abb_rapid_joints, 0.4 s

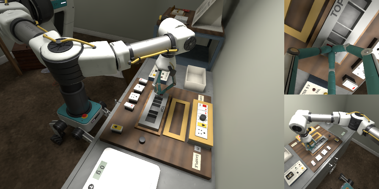R joints 90 22 -81 71 -98 95 45, 631 -33 77, 0 0 -100, -100 -5 0, 1, tips 0 -7 198, 6 4 198, -6 4 198. Torso joints 270. Camera 721 -573 560, -23 69 -69, 93 37 6
MoveAbsJ [90.0,22.2,-80.7,71.3,-97.9,94.7,45.2], vmax, fine, tool0;
g_MoveTo 1.3;
Set_thumb [0.0,-7.0,198.3];
Set_index [6.2,3.6,198.2];
Set_middle [-5.9,3.7,198.2];
Set_torso [269.9];

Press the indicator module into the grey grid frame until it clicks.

MoveAbsJ [89.8,22.0,-80.9,70.8,-97.8,94.7,44.9], vmax, fine, tool0;
g_MoveTo 26.8;
Set_thumb [0.0,-21.6,202.1];
Set_index [18.7,11.4,201.9];
Set_middle [-19.0,11.5,201.9];
Set_torso [268.8];
